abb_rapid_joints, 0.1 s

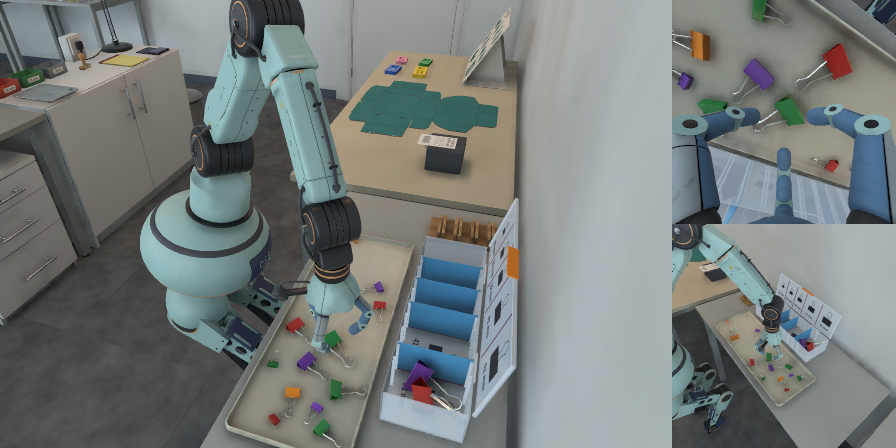R joints 45 21 111 12 41 -136, 302 -321 44, 1 0 -100, 14 99 0, 58, tips 0 -37 139, 32 18 139, -32 19 139. Torso joints 161. Base. Camera 443 -885 714, -19 79 -59, 97 23 0
MoveAbsJ [45.1,21.0,110.8,12.4,40.6,-135.7], vmax, fine, tool0;
g_MoveTo 58.3;
Set_thumb [0.0,-37.3,138.8];
Set_index [32.0,18.4,138.8];
Set_middle [-32.2,18.6,139.1];
Set_torso [160.7];
Set_base [0.0,0.0,0.0];

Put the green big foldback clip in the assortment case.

MoveAbsJ [45.0,22.2,111.1,12.8,39.1,-136.1], vmax, fine, tool0;
g_MoveTo 53.3;
Set_thumb [0.0,-35.3,136.8];
Set_index [28.0,16.4,132.8];
Set_middle [-28.2,16.6,133.1];
Set_base [0.1,0.0,0.0];
